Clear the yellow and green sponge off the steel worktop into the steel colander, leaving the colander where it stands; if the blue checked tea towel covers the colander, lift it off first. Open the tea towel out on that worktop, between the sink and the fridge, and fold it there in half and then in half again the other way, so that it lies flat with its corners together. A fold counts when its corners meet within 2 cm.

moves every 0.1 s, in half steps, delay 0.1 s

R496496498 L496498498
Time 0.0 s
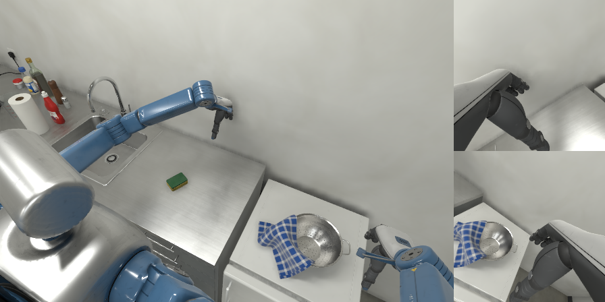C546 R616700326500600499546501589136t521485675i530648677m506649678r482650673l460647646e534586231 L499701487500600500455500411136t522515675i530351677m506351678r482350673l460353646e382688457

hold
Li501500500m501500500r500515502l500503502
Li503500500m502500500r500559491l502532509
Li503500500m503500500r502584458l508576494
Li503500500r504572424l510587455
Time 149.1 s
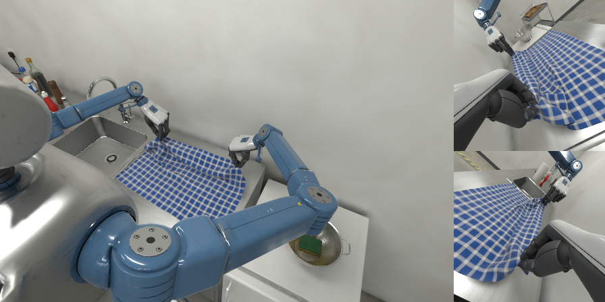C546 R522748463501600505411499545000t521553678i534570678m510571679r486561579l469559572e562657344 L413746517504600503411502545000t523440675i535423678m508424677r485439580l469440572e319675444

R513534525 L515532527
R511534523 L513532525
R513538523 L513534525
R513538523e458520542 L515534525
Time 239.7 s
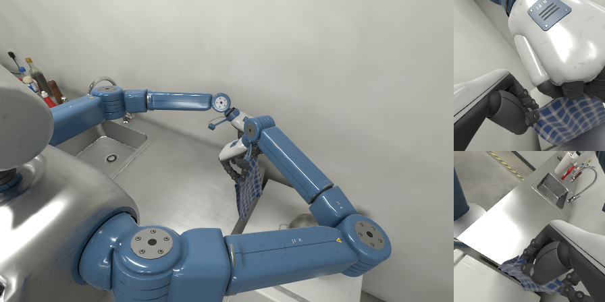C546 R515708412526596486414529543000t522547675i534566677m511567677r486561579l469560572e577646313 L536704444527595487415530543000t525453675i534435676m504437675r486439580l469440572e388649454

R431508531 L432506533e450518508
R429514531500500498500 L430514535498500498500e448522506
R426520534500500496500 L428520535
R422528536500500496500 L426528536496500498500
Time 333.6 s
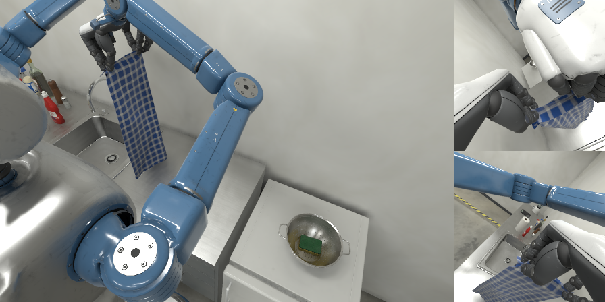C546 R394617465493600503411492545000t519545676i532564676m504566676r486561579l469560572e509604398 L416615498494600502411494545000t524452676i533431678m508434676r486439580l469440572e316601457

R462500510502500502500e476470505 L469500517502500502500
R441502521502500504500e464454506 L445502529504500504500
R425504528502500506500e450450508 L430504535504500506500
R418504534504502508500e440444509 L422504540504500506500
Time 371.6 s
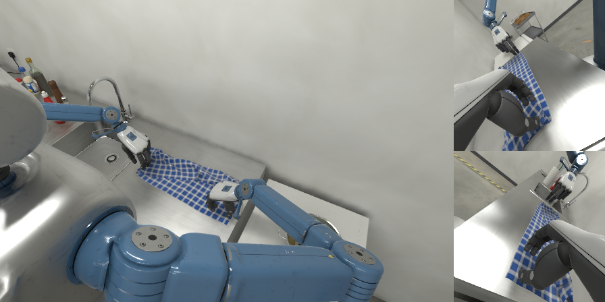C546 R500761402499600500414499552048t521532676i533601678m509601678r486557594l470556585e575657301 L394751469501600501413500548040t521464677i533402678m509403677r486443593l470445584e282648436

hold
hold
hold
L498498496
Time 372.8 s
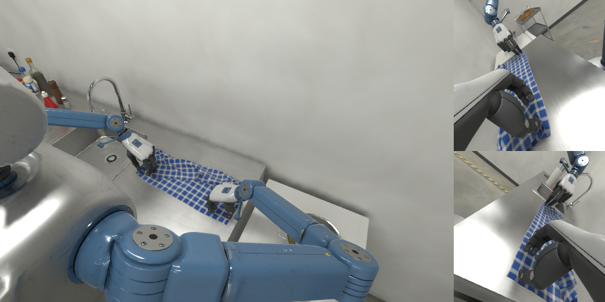C546 R499765403499600500413499549048t521532676i533601678m509601678r486557594l470556585e574659303 L401758461500600499409500542047t521468677i533400678m509399678r486443593l470445584e285651437

R502514498 L525526471502494498500e516512507
R500514498 L513524483502496498500e516512507
R498514498 L504524496
R498514498 L498526496
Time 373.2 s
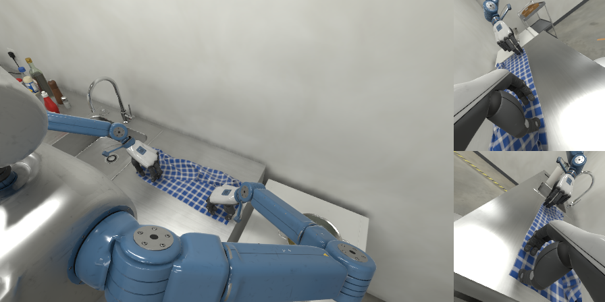C546 R500769403499600500413499549048t521532676i533601678m509601678r486557594l470556585e574661303 L406764457501600500407501538047t521468677i533399678m509399678r486443593l470445584e287654438

R500514498 L500524498
R500514498 L500520498500500500500
L500512498
Ri500498500m500498500 L500506498t500497500i500503500m500503500
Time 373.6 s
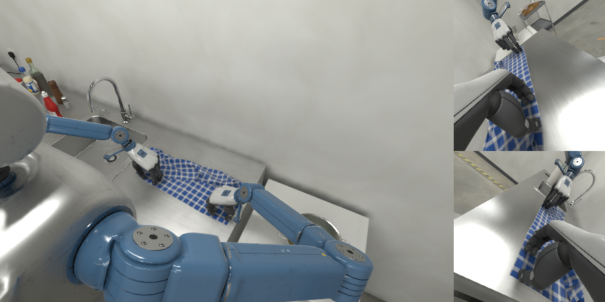C546 R500770403499600500413499549048t522531676i533601678m509601678r486557594l470556585e573662304 L406768457501600500407501537047t521467677i533399678m509399678r486443593l470445584e289657437

R498512498t500503501i500495500m500495500 L502506496t500494500i500506500m500506500
R494512500 L504506496i500506500
R492512500502498500500i500495500m500495500 L506506494t500494500i500507500m500506500
R492514500t499506500i500495500m500495500 L506506494t500495500i500507500m500506500
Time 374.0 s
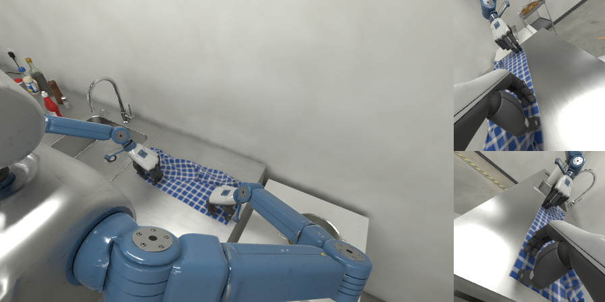C546 R499770403500600500413500549046t522530677i534597678m509597678r486557594l470556585e573662305 L407768456500600501407500537038t521464677i533405679m509405678r486443593l470445584e289657438

R492514500t499508499i500495500m500495500 L508506494t500495500i500507500m500506500
R490514500t499509499i500495500m500495500 L506506494t501495500i500507500m500506500
R490514500t499509499i500495500m500495500 L506506494t501494500i500507500m500506500
R490514500i500495500m500495500 L506506494t501494500i500508499m500506500
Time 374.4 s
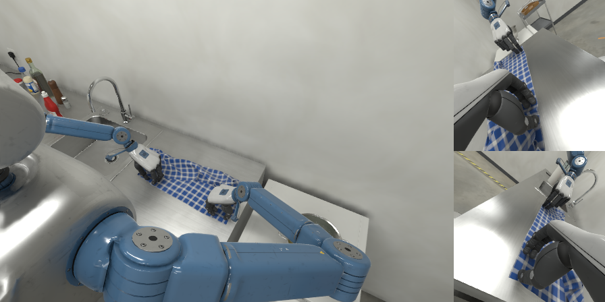C546 R498770404500600500413500548040t522530677i534591678m509590678r486557594l470556585e572663306 L408768456500600501407500537027t521460677i533412679m509412678r486443593l470445584e290657438

R490514500t500509499i500495500m500495500 L506506494t500494500i500508499m500506500
R490514500i500495500m500495500 L506506494t500494499i500508499m500506499
R490514500t500510499i500496500m500495500 L506506494t500493500m500506500
R490514500i500496500m500495500 L506506494t501494500i500507500m500506500
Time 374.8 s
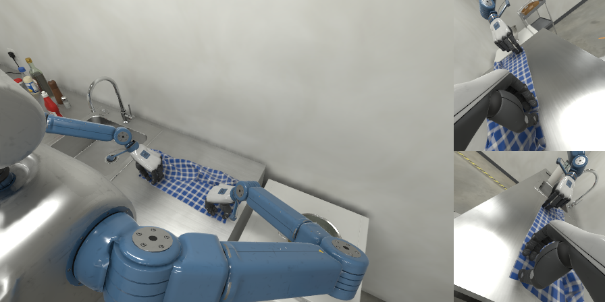C546 R496770405500600500412500548031t521532677i534585678m509584678r486557594l470556585e572663307 L410768455500600501407500537013t521454677i534421679m509420678r486443593l470445584e291658439

R490514498t500509500i500496501m500495500 L506506494t501495500i500506500m500505500
R490512500t500510500i500496501m500495500 L506506492t501493499i500507499m500506499
R488514501t501511499i500496500m500495500 L506506492t501493500i500506499m500506500
R488514501t501513499i500495500m500495500 L506506494t501493499m500505500
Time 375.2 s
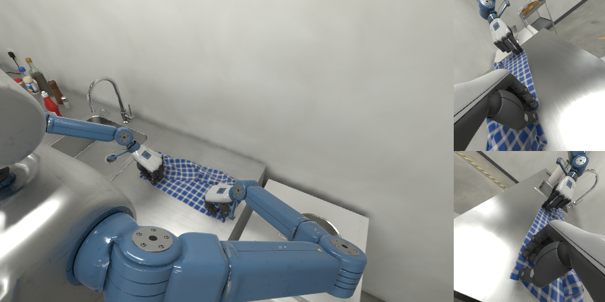C546 R495770406501600500413501548024t521533678i533578678m509578678r486557594l470556585e572664308 L412768455500600501407500537002t521450677i534427679m509427678r486443593l470445584e292658439

R488514499t501514499i500495500m500494500 L506506494t501496499i499502499m500501500
R490514498i500495500m500494500 L506508494t502483495i497508497m499507497r500500498l500499498
R492514498t501515499i500495500 L504506494t503471490i496512495m498512493r500500496l500500496
Rt501515498 L502506496t505462485i495515494m498516491r500500496l501499496
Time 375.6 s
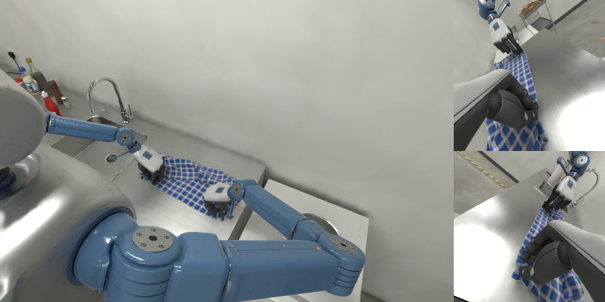C546 R494770406501600500412501548013t520538678i534572678m509571678r486557594l470556585e571664310 L413768454500600501407500537000t520449677i533432677m509430678r486443592l470444583e293659439

Rt501515498 Lr500500496l501499496
Rt501515498 Lr500500496l501499496
Lr499500496
Rt501513498 Li497516493r499499496l500499497
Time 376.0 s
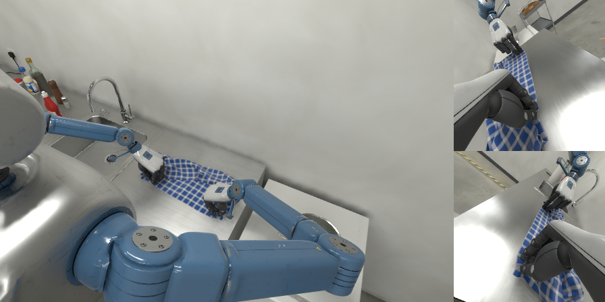C546 R493770407501600500412501548003t521546678i534570678m509570679r486557594l470556585e571664310 L413768454500600500407500537000t519447677i531431678m508430677r486443586l470443578e293659439

Rt501514497i499496499m500496498 Lr500499496l500499497
Rt502526492i497491497m499490495r500500496l501500497 Lr500499496l500499497
Rt504536486i496485494m498486492l501501496 Lr500499497l500499497
Rt505539484i496486494m498485491r500500496 Li495514494r499499497
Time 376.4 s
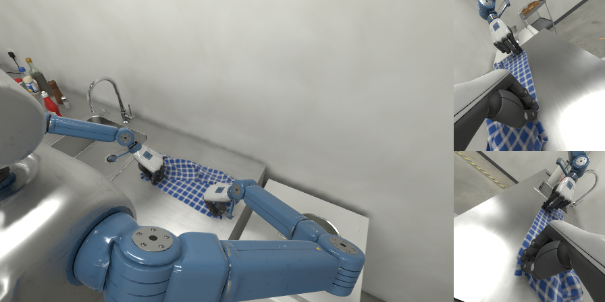C546 R493770407501600500412500548000t521550678i533567677m509568678r486557592l470556583e571664310 L413768454500600500407500537000t520447677i534432677m508430677r486442582l470442574e293659439

R496514494r500500496l501501496 Lr499498498l500499498
Rr500500496 Ll500499499
R496514494500500502500t504536485r500501496l501501497 Lr500498499
Rr500501496l500501497 Lr500498499
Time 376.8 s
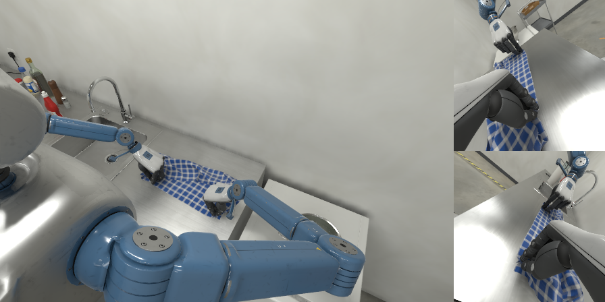C546 R493770407500600501412500548000t521553677i534566677m507566676r486557587l470557578e571664309 L413768454500600500407500537000t520447677i534432677m508430677r486440580l469441572e293659439

Rr500501496l500501497
R498504494r500501496l500501497e500498504 L500498496
R498490494r500501496l500501497 L500482496
R498474496l500501497 L498466498
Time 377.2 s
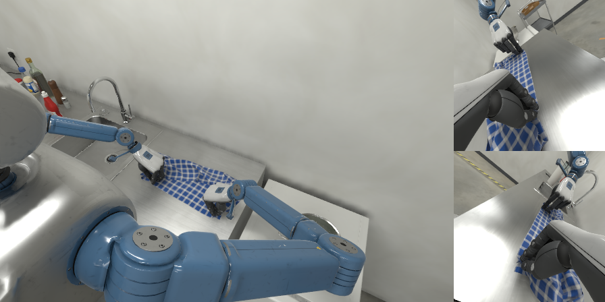C546 R493770407500600500412500548000t521553677i534566677m507566676r486558582l470558575e571664310 L413768454500600500407500537000t520447677i534432677m508430677r486439579l469440572e293659439

R500458496r499502498 L498454498
R498452496 L500452496e496476506
R498452496r499502499 L502450498
R500448500 L502448500
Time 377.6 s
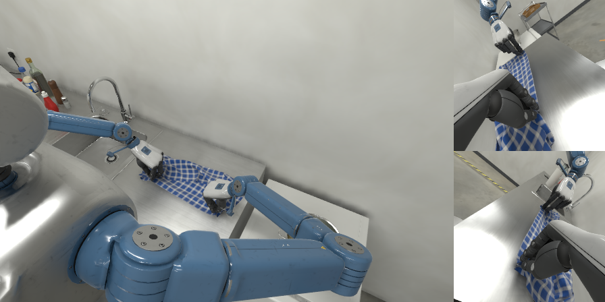C546 R493762406499600501412499548000t521554677i534566677m507565676r486560580l469559572e573660308 L413759454501600500407501537000t520447677i534432677m508430677r486439579l469440572e290655439

R502440504 L504442502
R500436504 L504438502
R500438502 L506436504
R500446502e506478508 L504444502
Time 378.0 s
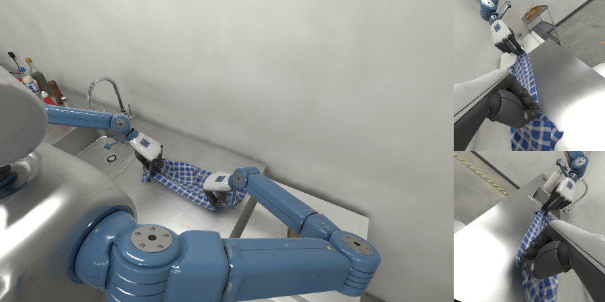C546 R493747408499600501412499548000t521554677i534566677m507565676r486561580l469559572e576654306 L414745455501600500407501537000t520447677i534432677m508430677r486439579l469440572e288649440

R500458500e504482510 L502458500
R500474500e502490508 L502474500
hold
hold
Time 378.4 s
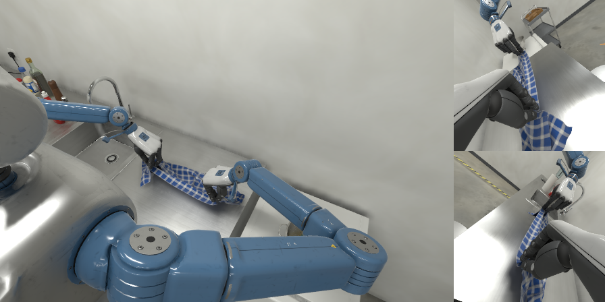C546 R493741408499600501413499548000t521554677i534566677m507565676r486561580l469559572e577651307 L414738455501600500407501537000t520447677i534432677m508430677r486439579l469440572e287647440

hold
hold
hold
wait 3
R502482504 L500480504
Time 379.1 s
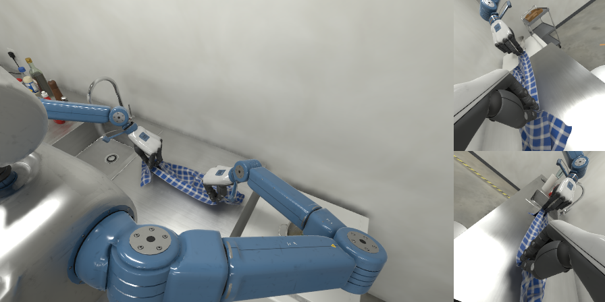C546 R493742408499600500412499548000t521554677i534566677m507565676r486561580l469559572e577651307 L415739455501600500407501537000t520447677i534432677m508430677r486439579l469440572e287647440

R504462510 L502460510500502500500e506484510
R507436516500498500500 L507436518
R509422520 L507422524500502500500
R511408525500498500500 L507410528500502500500
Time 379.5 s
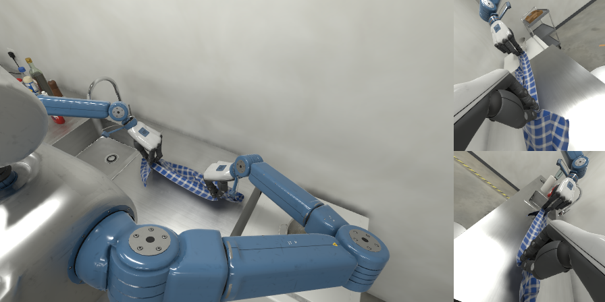C546 R494735410499600501412499548000t521554677i534566677m507565676r486561580l469559572e577649308 L415731457501600500408501538000t520447677i534432677m508430677r486439579l469440572e287644441

R511406525e505462524 L507408528500504500500
R511404527500498500500 L509406528
R511406529 L509404530500502502500e519468519
R513408529498498500500 L510408532500502502500
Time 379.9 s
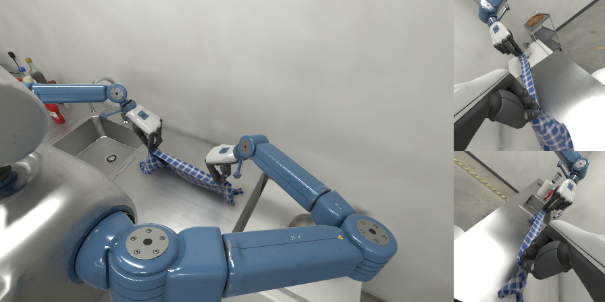C546 R497715417499600501412499547000t521554677i534566677m507565676r486561580l469559572e579641311 L417712464502600500408501540000t520447677i534432677m508430677r486439579l469440572e288638443

R516408533 L512408535500504500500
R518412535500498500500 L514412537
R518416537500498500500e496470538 L516416539500502502500
R520420541e494468542 L518420541500502502500
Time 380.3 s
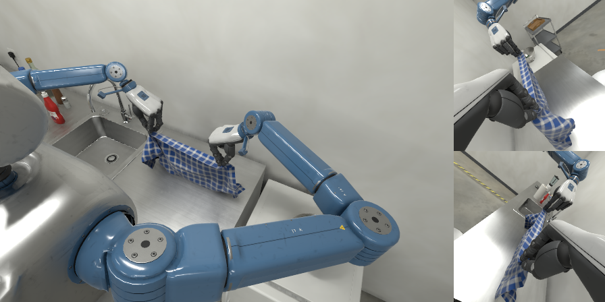C546 R500696424499600501411499546000t522554677i534566677m507566676r486561580l469559572e578635316 L419693472502600500409501542000t520447677i534432677m508430678r486439579l469440572e292632446

R520424541e492468544 L520422543
R522426543 L520426545500502500500
R524426547 L520428545
R522428547 L520428547e553472527
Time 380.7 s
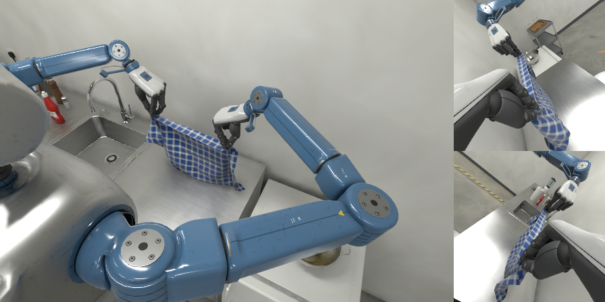C546 R505679434499600500411499545000t521554677i534566677m507566676r486561580l469559572e577628324 L423676481501600500410501543000t520447677i534432677m508430678r486439579l469440572e299627451

R524430547 L522428549
R524428547e482470551 L522428549502502502500
R524428547e480462553 L522430547
R522432545 L520430545
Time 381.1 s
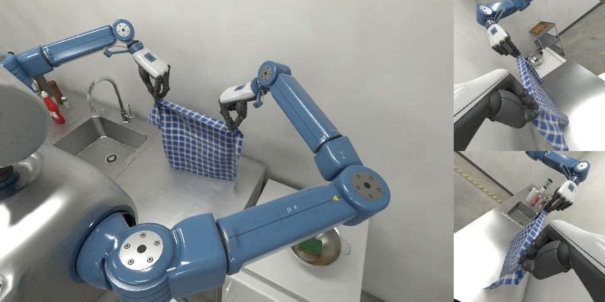C546 R510662447498600500411498545000t522554677i534566677m507566676r486561580l469559572e574620335 L428659494501600500411501545000t520447677i534432677m508430678r486439579l469440572e312620457

R520436541 L518436541502502500500
R518446533 L516446533
R511464522 L511464522
R504482508 L504482508
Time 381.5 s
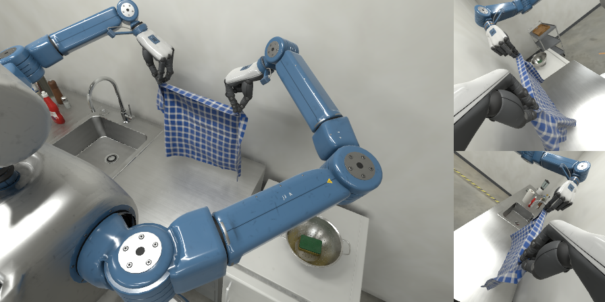C546 R514651455498600500411499545000t522554677i534567677m507566676r486561580l469559572e571616342 L432648502501600500411501546000t520447677i534432677m508430678r486439579l469440572e319616460

hold
hold
L500496496
hold
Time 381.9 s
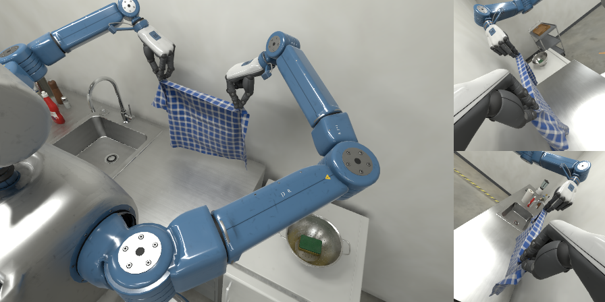C546 R515649457499600500411499545000t522554677i534567677m507566676r486561580l469559572e570615343 L432646504501600500411501546000t520447677i534432677m508430678r486439579l469440572e321615460

L500498498
R502498498
L500498498
L500498498
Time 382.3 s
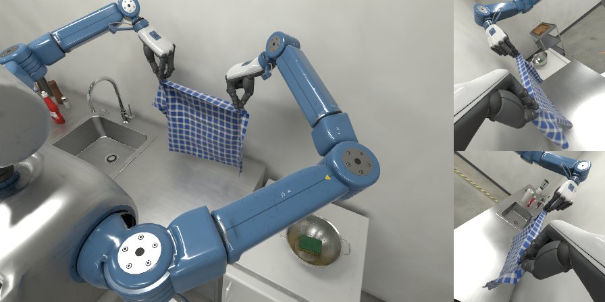C546 R515649457499600500411499546000t522554677i534567677m507566676r486561580l469559572e570615343 L433646504501600500411501546000t520447677i534432677m508430678r486439579l469440572e321615460

hold
hold
hold
hold
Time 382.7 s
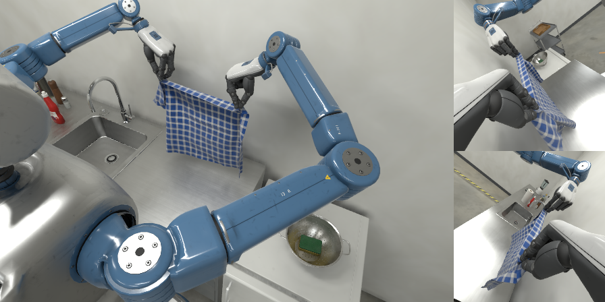C546 R515649457499600500411499546000t522554677i534567677m507566676r486561580l469559572e570615343 L433646504501600500411501546000t520447677i534432677m508430678r486439579l469440572e321615460

hold
hold
hold
hold
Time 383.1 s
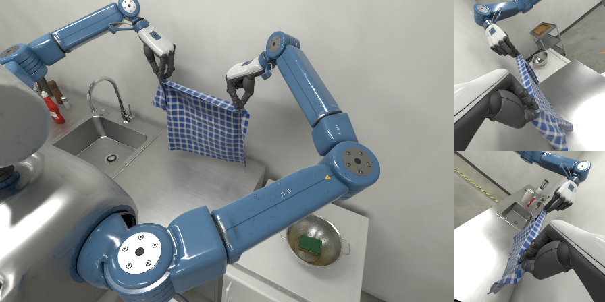C546 R515649457499600500411499546000t522554677i534567677m507566676r486561580l469559572e570615343 L433646504501600500411501545000t520447677i534432677m508430678r486439579l469440572e321615460

hold
hold
hold
hold
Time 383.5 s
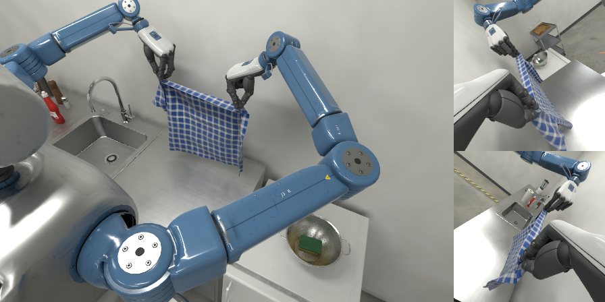C546 R515649457499600500411499546000t522554677i534567677m507566676r486561580l469559572e570615343 L433646504501600500411501545000t520447677i534432677m508430678r486439579l469440572e321615460

hold
hold
hold
hold
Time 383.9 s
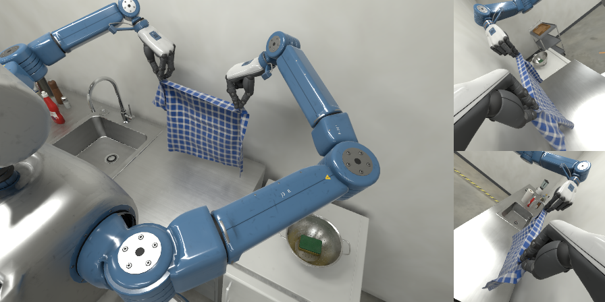C546 R515649457499600500411499546000t522554677i534567677m507566676r486561580l469559572e570615343 L433646504501600500411501545000t520447677i534432677m508430678r486439579l469440572e321615460

hold
hold
hold
hold
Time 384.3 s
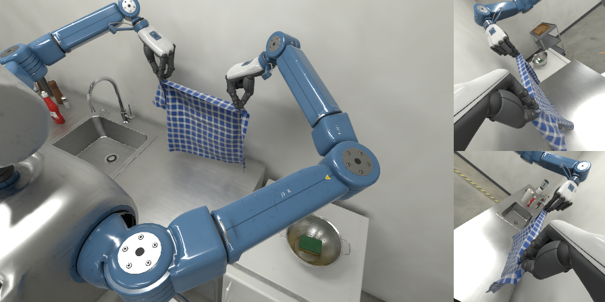C546 R515649457499600500411499546000t522554677i534567677m507566676r486561580l469559572e570615343 L433646504501600500411501545000t520447677i534432677m508430678r486439579l469440572e321615460

hold
hold
hold
hold
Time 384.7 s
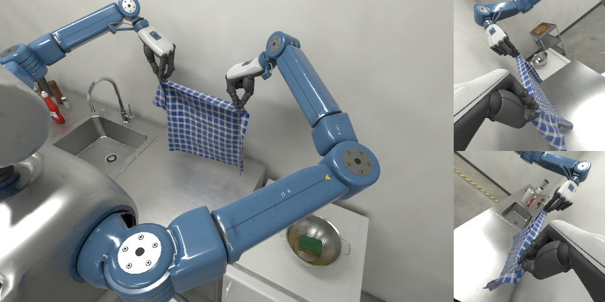C546 R515649457499600500411499546000t522554677i534567677m507566676r486561580l469559572e570615343 L433646504501600500411501545000t520447677i534432677m508430678r486439579l469440572e321615460

hold
hold
hold
hold
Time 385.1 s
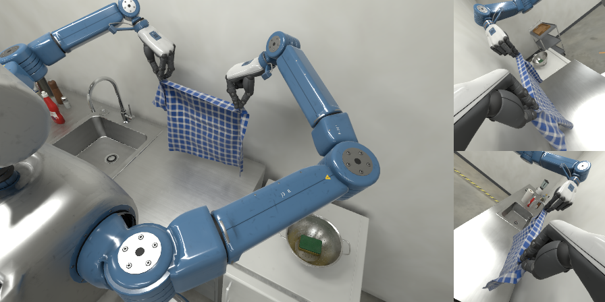C546 R515649457499600500411499546000t522554677i534567677m507566676r486561580l469559572e570615343 L433646504501600500411501545000t520447677i534432677m508430678r486439579l469440572e321615460

hold
hold
hold
R488498509 L484498509e510494504
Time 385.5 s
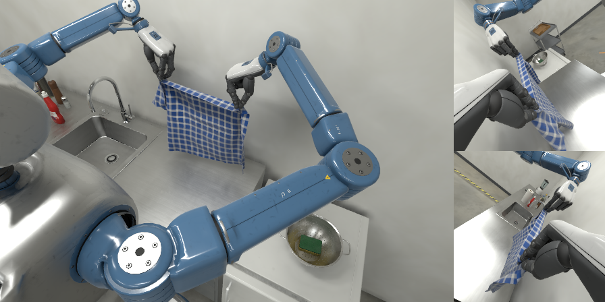C546 R515649457499600500411499546000t522554677i534567677m507566676r486561580l469559572e570615343 L433646504501600500411501545000t520447677i534432677m508430678r486439579l469440572e321615460

R473500525 L469498525
R452500544 L450498544
R437502557 L437504557
R429500565e448494581 L429502567
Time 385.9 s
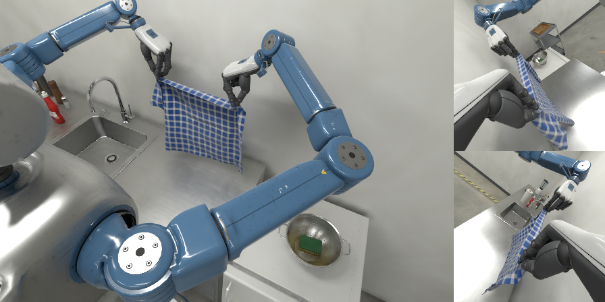C546 R508650464499600500411499546000t522554677i534567677m507566676r486561580l469559572e564614353 L426647511501600500411501546000t520447677i534432677m508430678r486439579l469440572e319615460

R427500568e442492579 L427500568e512492505
R427498568e438492581 L427498566e520486507
R429496563e434492579 L431496563e526486509
R433504559e433498573 L435506559e537492512
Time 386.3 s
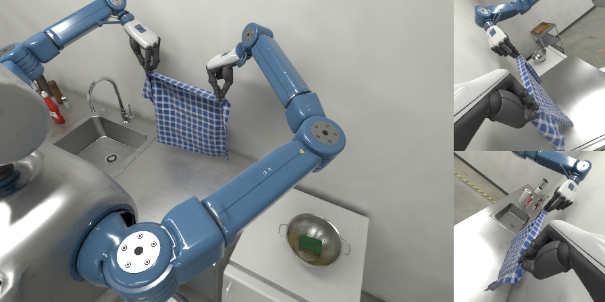C546 R493650479499600499411499545000t522554677i534567677m507566676r486561580l469559572e552612368 L410647526502600500411502545000t520447677i534432677m508430678r486439579l469440572e319614460

R439512557e433502567 L441512555e539494512
R454524546 L454524542
R469536529 L469538527
R487548513 L486548511
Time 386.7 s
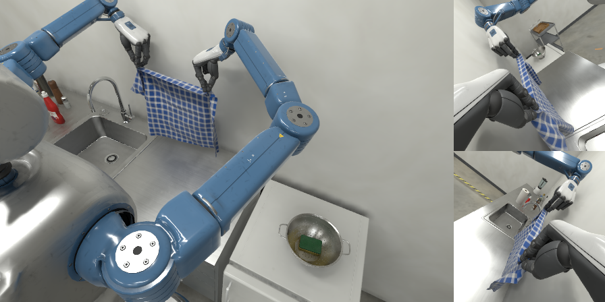C546 R482653490499600499411500545000t522554677i534567677m507566676r486561580l469559572e544612377 L399650537502600499411502545000t520447677i534432677m508430678r486439579l469440572e322614460

R500552500 L500550498
R513554487 L511550487
R523550479 L521546479
R539540468e519526481 L537536468e510520504
